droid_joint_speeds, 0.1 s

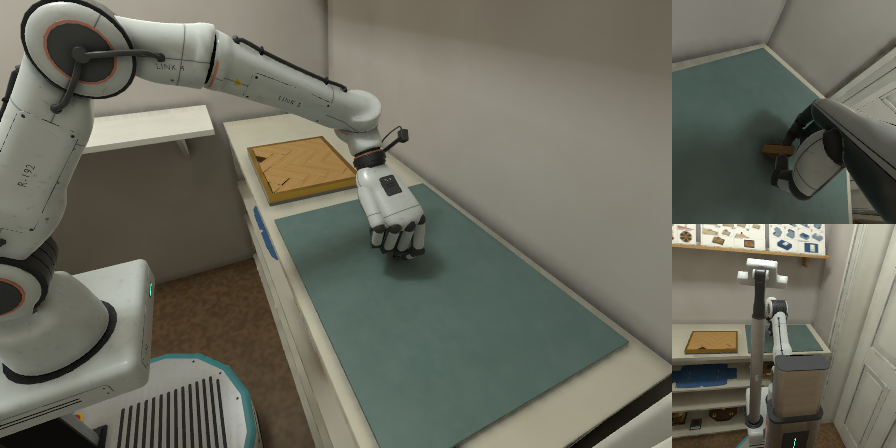R joints -5 33 83 -63 80 82, 708 -79 865, 0 0 -100, 12 -99 0, 5, tips 25 47 154, 26 84 156, 9 64 89, -14 60 80, -31 60 72. Torso joints 404. Base. Camera 398 -493 1326, 31 73 -61, 92 -39 0

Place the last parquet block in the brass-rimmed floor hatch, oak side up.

[0.04, -0.32, 0.47, 0.11, -0.76, -0.30, 1.00, 0.000, 0.000, 0.000, 0.000, 0.000, 0.000, 0.000, 0.000, 0.000, -0.008, 0.014, -0.009, 0.000, 0.000, 0.000, 0.000, 0.000, 0.000, 0.00]
